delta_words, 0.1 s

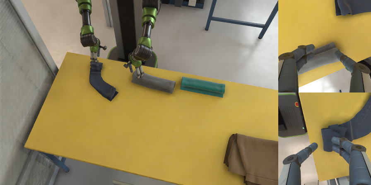R -333 1466 1062, -3 99 -13, -23 -14 -96, 34, tips 0 -26 146, 12 25 147, -12 26 146. L -71 1395 884, -5 98 -20, -63 13 77, 49, tips 0 33 145, 12 -33 146, -12 -33 146. Base. Camera 2328, -3 88 47, 100 3 0

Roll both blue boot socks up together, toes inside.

R left 3 down 8 near 6 open 5t500498500i500503500m500502501 L right 0t500500500i500500500m500500500
